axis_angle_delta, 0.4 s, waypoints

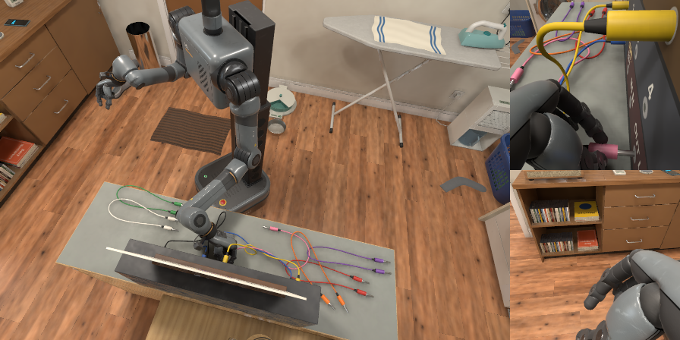R 482 -255 169, 47 30 -83, 32 -93 -16, 11, tips 17 27 124, 25 65 125, 6 44 75, -13 40 67. L 371 590 42, 31 42 -85, 91 -39 14, 0, tips 14 -37 123, 24 -58 125, 6 -45 64, -14 -43 57. Base. Camera 457 823 1076, -33 -41 -85, -83 56 5

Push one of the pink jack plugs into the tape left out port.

right position: 0.2 0.2 -0.1; rotation: -0.69 0.73 0.00 0.1; gripper: 1.2; thumb: 0.0 0.0 0.0; index: 0.0 0.0 0.0; middle: 0.0 0.0 -0.1; ring: 0.0 0.0 -0.1
left position: 0.6 0.2 0.1; rotation: -0.49 -0.13 -0.86 0.7; thumb: 0.8 -2.1 -0.8; index: -0.2 2.3 -1.2; middle: 0.0 0.0 0.0; ring: 0.0 0.0 0.1
base: 0.0 0.0 -0.1
